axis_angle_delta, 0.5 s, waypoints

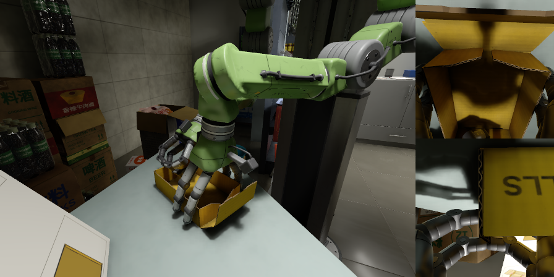R 542 -81 37, 81 5 -59, -7 100 -1, 2, tips 18 -8 129, 18 10 127, -18 7 129, -18 -4 129. L 507 60 29, 1 -14 -99, 100 6 0, 126, tips 18 74 147, 18 -74 146, -18 -74 147, -18 74 147. Base. Camera 722 330 304, -57 -73 -38, -78 62 -2

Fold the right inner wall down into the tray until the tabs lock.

right position: -0.3 0.0 -2.4; rotation: 0.14 0.95 -0.28 1.8; gripper: 0.0; thumb: 0.0 1.1 -0.6; index: 0.0 -1.0 -0.7; middle: 0.0 -2.0 -1.1; ring: 0.0 1.6 -1.1
left position: 0.1 0.0 0.0; rotation: 0.70 0.34 -0.63 0.7; thumb: 0.1 -0.3 0.0; index: 0.0 0.0 0.0; middle: 0.0 0.0 0.0
base: 0.0 0.0 0.0
